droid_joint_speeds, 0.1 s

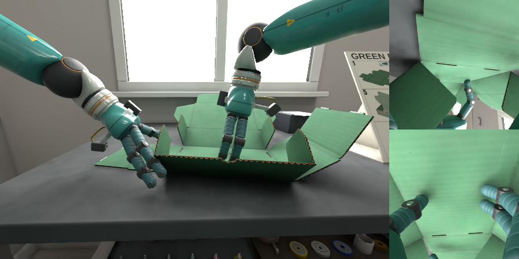R joints 113 48 -86 90 -79 69 67, 530 -33 20, -2 21 -98, -100 5 3, 70, tips 0 -44 144, 12 43 145, -12 43 145. L joints 118 76 -115 112 -35 18 25, 501 102 17, 16 -70 -69, 98 21 1, 126, tips 0 102 126, 12 -103 128, -12 -102 129. Torso joints 395. Base. Camera 188 8 153, 97 9 -23, 9 -100 0

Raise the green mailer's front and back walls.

[0.00, 0.00, 0.00, 0.00, 0.00, 0.00, 0.00, 0.45, 0.000, 0.000, 0.000, 0.000, 0.000, 0.000, 0.000, 0.000, 0.000, -0.22, -0.26, 0.34, -0.59, 0.30, 0.58, -0.13, 0.00, 0.000, 0.000, 0.000, 0.000, 0.000, 0.000, 0.000, 0.000, 0.000, 0.000, 0.000, 0.000, 0.00]
